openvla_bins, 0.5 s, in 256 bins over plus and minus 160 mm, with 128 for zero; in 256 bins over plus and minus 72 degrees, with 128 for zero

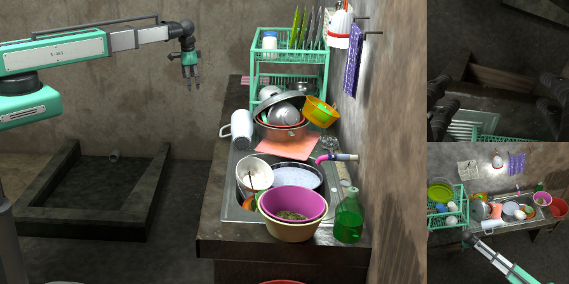R -100 -273 2149, 5 81 58, -23 -56 80, 106, tips 18 -63 147, 18 59 148, -18 59 148, -18 -59 148. Camera 883, -1 -90 -44

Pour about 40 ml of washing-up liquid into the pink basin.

189 150 63 148 170 149 237 128 128 128 128 128 128 128 128 128 128 128 128
